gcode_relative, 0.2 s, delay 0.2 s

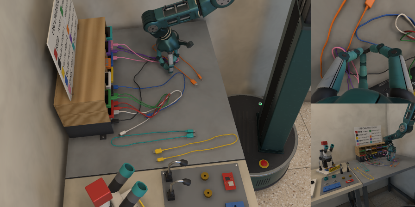R 392 87 36, -4 19 -98, 69 71 11, 15, tips 0 -9 155, 24 14 151, -9 5 153. Base. Camera 245 1081 1058, 13 -61 -78, -99 -14 -6

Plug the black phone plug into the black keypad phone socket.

G91 G1 X0.0 Y0.0 Z0.0 A0.0 B0.0 C0.0 S0.6
